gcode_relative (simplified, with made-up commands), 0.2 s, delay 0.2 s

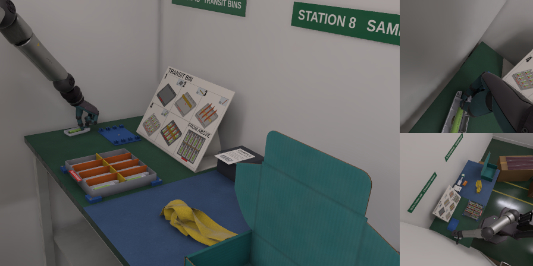R 556 417 17, -9 12 -99, 99 11 -8, 0, tips 15 35 124, 17 52 126, 6 44 74, -10 40 66, -21 39 59. Base. Camera -36 -1140 651, 56 74 -37, 81 -59 5

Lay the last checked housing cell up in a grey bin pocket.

G91 G1 X0.1 Y0.0 Z19.3 A-0.4 B-0.2 C0.0 S0.0
M100 (middle) 0.0 0.1 -1.4
M100 (ring) 0.0 0.0 -1.3
M100 (little) 0.5 0.9 -1.0
